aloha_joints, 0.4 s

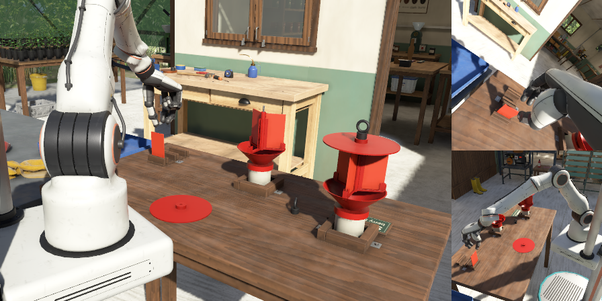R joints -55 32 87 -54 42 58, 540 554 1027, 5 1 -100, 96 28 5, 26, tips 21 43 177, 34 90 178, 9 90 178, -14 57 94, -31 55 84. Torso joints 577. Base. Camera -193 -709 1392, 60 74 -31, 78 -62 4
[-0.960, 0.560, 1.514, -0.949, 0.732, 1.011, 0.19, 0.021, 0.043, 0.177, 0.034, 0.090, 0.178, 0.009, 0.090, 0.178, -0.014, 0.057, 0.094, -0.031, 0.055, 0.084, 0.577, 0.000, 0.000, 0.000]

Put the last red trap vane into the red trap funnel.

[-0.960, 0.562, 1.519, -0.949, 0.721, 1.023, 0.19, 0.021, 0.043, 0.177, 0.034, 0.090, 0.178, 0.009, 0.090, 0.178, -0.014, 0.057, 0.093, -0.030, 0.055, 0.084, 0.577, 0.000, 0.000, 0.000]
